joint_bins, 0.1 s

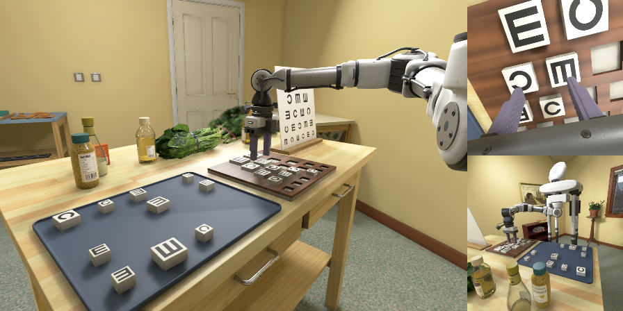R joints 71 102 -94 96 -78 85 24, 730 -207 62, 0 0 -100, 0 -100 0, 58. Torso joints 655. Base. Camera 284 430 288, 63 -72 -29, -75 -66 1

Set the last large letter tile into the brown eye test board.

126 130 129 140 129 126 143 134 128 128 128 128
